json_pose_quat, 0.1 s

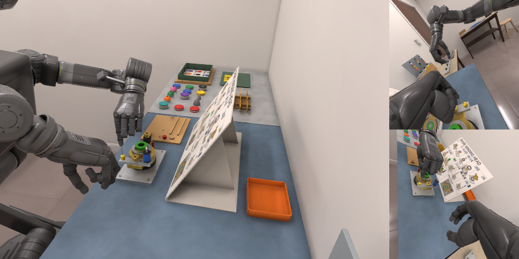R 431 -289 162, 0 1 -100, 83 56 0, 22, tips 15 28 125, 24 65 125, 6 65 126, -10 40 66, -21 39 59. L 435 -71 125, -7 -30 -95, -1 95 -30, 0, tips 21 -44 80, 17 -48 125, 6 -44 74, -10 -40 66, -22 -38 60. Base. Camera 619 -703 533, 2 87 -50, 100 -1 3
{"right": {"position": [0.431, -0.289, 0.162], "rotation": [0.003, -0.468, -0.884, -0.002], "gripper": 0.022, "thumb": [0.015, 0.028, 0.125], "index": [0.024, 0.065, 0.125], "middle": [0.006, 0.065, 0.126], "ring": [-0.010, 0.040, 0.066], "little": [-0.021, 0.039, 0.059]}, "left": {"position": [0.435, -0.071, 0.125], "rotation": [0.038, 0.001, -0.987, 0.153], "gripper": 0.000, "thumb": [0.021, -0.044, 0.080], "index": [0.017, -0.048, 0.125], "middle": [0.006, -0.044, 0.074], "ring": [-0.010, -0.040, 0.066], "little": [-0.022, -0.038, 0.060]}, "base": [0.000, 0.000, 0.000]}

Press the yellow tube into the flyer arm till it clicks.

{"right": {"rotation": [0.003, -0.468, -0.884, -0.001], "index": [0.023, 0.065, 0.126], "ring": [-0.010, 0.040, 0.065]}, "left": {"position": [0.434, -0.071, 0.138], "rotation": [0.038, 0.000, -0.988, 0.153], "middle": [0.007, -0.044, 0.074]}}
